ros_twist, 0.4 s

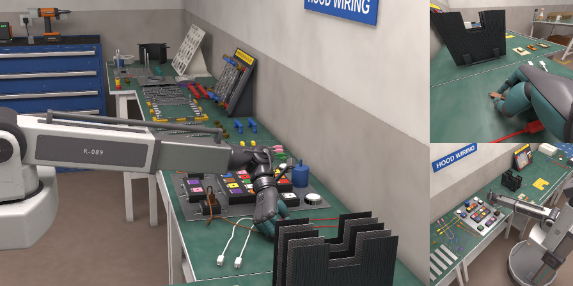R 722 -52 14, 51 -39 -76, -60 -80 0, 0, tips 16 35 120, 17 59 122, 6 35 84, -8 31 76, -18 32 68. Base. Camera 361 -1213 678, 14 94 -33, 99 -15 0

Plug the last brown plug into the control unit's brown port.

twist: {linear: {x: 0.000, y: -0.001, z: -0.003}, angular: {x: 0.00, y: 0.00, z: 0.00}}
gripper: {position: 0.010}
thumb: {thumb_x: -0.003, thumb_y: -0.023, thumb_z: 0.009}
index: {index_x: -0.005, index_y: 0.030, index_z: 0.005}
middle: {middle_x: 0.000, middle_y: 0.002, middle_z: 0.009}
ring: {ring_x: 0.000, ring_y: 0.002, ring_z: 0.005}
little: {little_x: -0.002, little_y: 0.001, little_z: 0.005}
cmd_vel: {linear: {x: 0.000, y: 0.000}, angular: {z: 0.000}}
